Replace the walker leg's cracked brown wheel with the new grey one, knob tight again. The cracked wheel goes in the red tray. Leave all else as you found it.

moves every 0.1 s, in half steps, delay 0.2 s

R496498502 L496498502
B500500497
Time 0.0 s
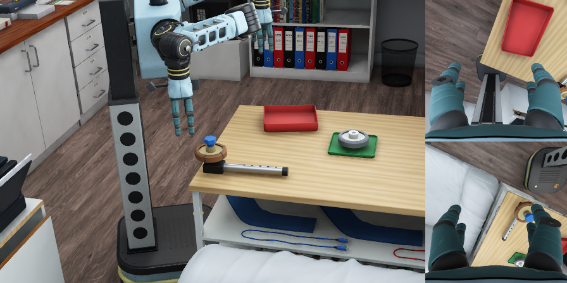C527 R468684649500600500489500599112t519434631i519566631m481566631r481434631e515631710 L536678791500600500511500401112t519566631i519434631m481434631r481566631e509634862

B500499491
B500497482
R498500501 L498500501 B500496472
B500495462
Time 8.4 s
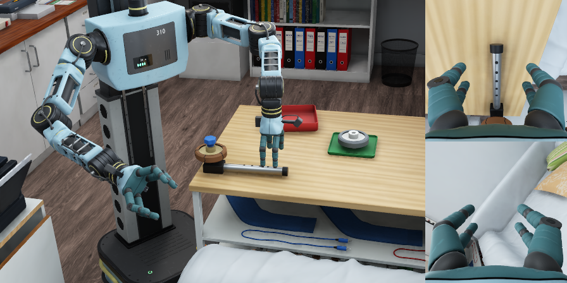C527 R457697572572510431444567452069t519457631i519543631m481543631r481457631e368686670 L532727673500600500474500404099t519558631i519442631m481442631r481558631e532659749

R539500579515470537500
R538498582517472538500
R536496583517474538500
R534496588517474538500
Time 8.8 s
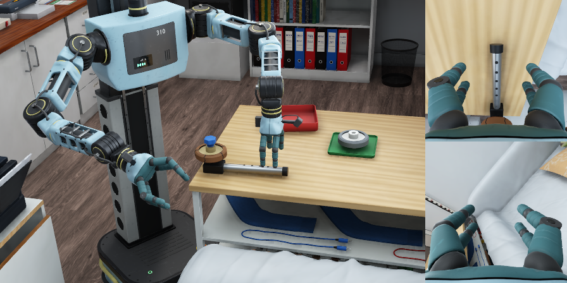C527 R464698585578532446439560448069t519457631i519543631m481543631r481457631e365681668 L532727673500600500474500404099t519558631i519442631m481442631r481558631e532659749

R534496593516474539500
R534496597516476539500
R534496600514478540500
R532496605514478540500e532474483
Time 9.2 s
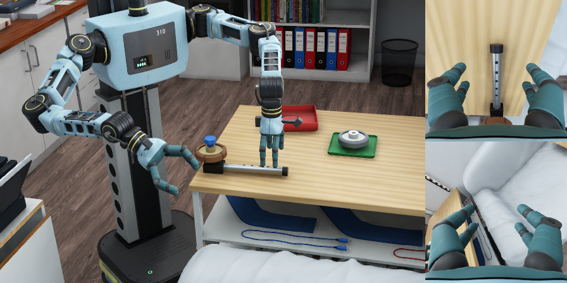C527 R470699599576551459435552445069t519457631i519543631m481543631r481457631e366678667 L532727673500600500474500404099t519558631i519442631m481442631r481558631e532659749

R532496610515478542500
R530496615515478542500
R530496619513480543500
R530498624513480543500
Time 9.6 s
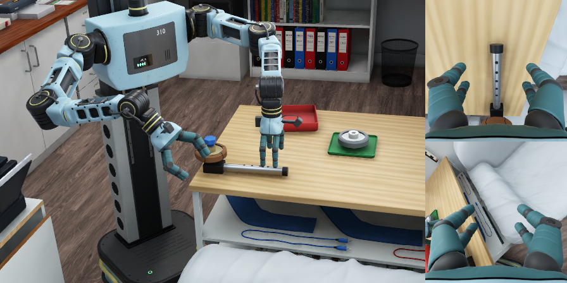C527 R476699617565571474431542441069t519457631i519543631m481543631r481457631e370675664 L532727673500600500474500404099t519558631i519442631m481442631r481558631e532659749

R528498628513482543500
R527500630511482544500
R525500631509482543500e583476495
R521504633509482543500
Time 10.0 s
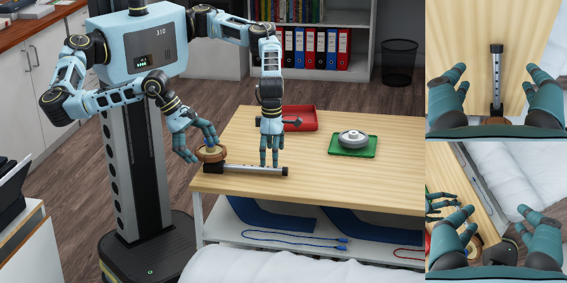C527 R481700641545588488429528435069t519457631i519543631m481543631r481457631e384671662 L532727673500600500474500404099t519558631i519442631m481442631r481558631e532659749

R519506632509484543500
R515512634508484541500
R512516629505484540500
R506522616505486536500
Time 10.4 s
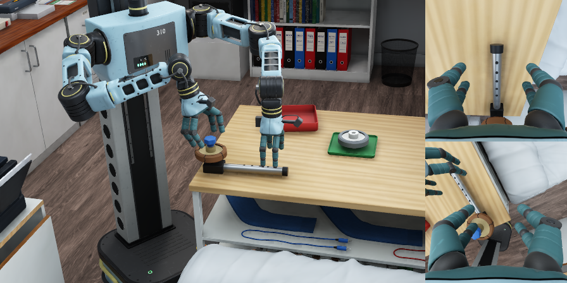C527 R485701664523597496431513429069t519457631i519543631m481543631r481457631e398668662 L532727673500600500474500404099t519558631i519442631m481442631r481558631e532659749

R502522596505490531500
R498520571503492523500
R498516548502494517500
hold
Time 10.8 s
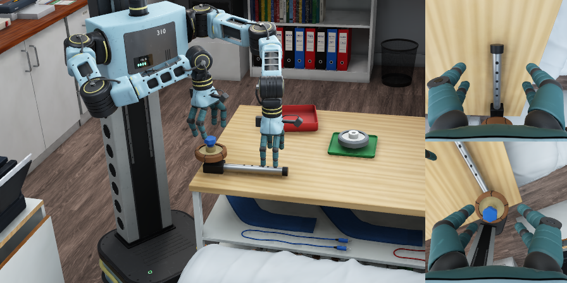C527 R485705682504600499434502425069t519457631i519543631m481543631r481457631e411668666 L533727673500600500474500404099t519558631i519442631m481442631r481558631e532659749

R497504513
hold
hold
hold
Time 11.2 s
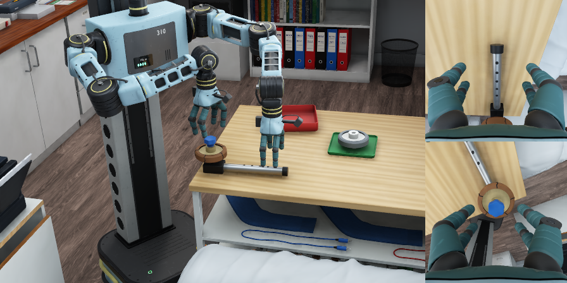C527 R485706685500600500435500424069t519457631i519543631m481543631r481457631e413669667 L533727673500600500474500404099t519558631i519442631m481442631r481558631e532659749

hold
hold
L497498504
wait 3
R498504501500506500500t500505500i500494500m500494500r500506500 L498512501t500494500i500506500m500506500r500494500
R498512501500512500500t500511500i500488500m500488500r500512500 L498528501t500488500i500512500m500512500r500488500
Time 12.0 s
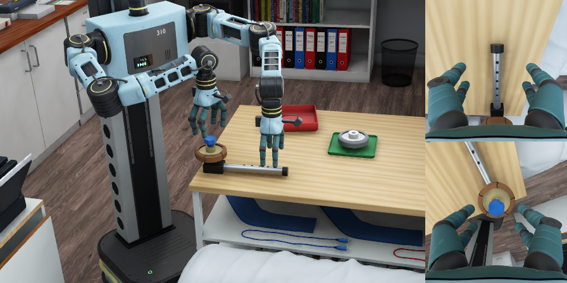C527 R485706685500600500435500424069t519457631i519543631m481543631r481457631e413669667 L532727673500600500474500404099t519558631i519442631m481442631r481558631e532659749

R498522501500520500500t500511500 L498544501i500512500m500512500r500488500
R497532499500528500500t500504500i500497500m500497500r500503500 L498552501t500489500i500512500m500512500r500488500
R497536499500532500500t500509498i500486497m500486497r500514497e494514501 L498548501t500489500i500512500m500512500r500488500
R498536501500532500500t500504500i500496500m500496500r500504500 L496542502t500488500i500512500m500512500r500488500
